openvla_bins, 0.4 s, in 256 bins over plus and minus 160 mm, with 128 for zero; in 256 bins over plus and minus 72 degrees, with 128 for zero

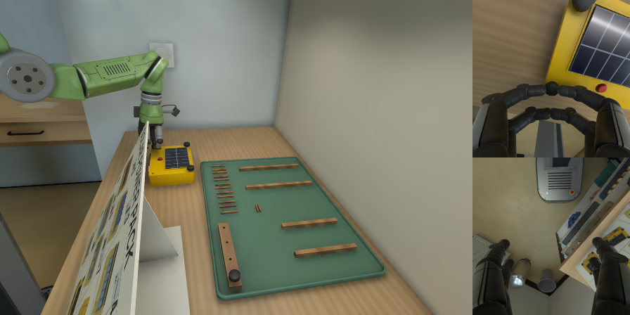R -457 111 124, -5 87 49, 68 -33 65, 126, tips 18 -74 147, 18 74 147, -18 74 147, -18 -74 147. L -284 -33 831, -18 89 41, 47 45 -76, 15, tips 18 16 130, 18 -15 130, -18 -7 126, -18 6 126. Base. Camera 1237, 5 -87 -49

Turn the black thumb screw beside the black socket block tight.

128 128 128 128 128 128 255 128 128 128 128 128 128 128 128 128 128 128 128 127 127 129 128 138 133 29 128 134 131 128 119 132 128 126 129 128 130 129 128 128 128
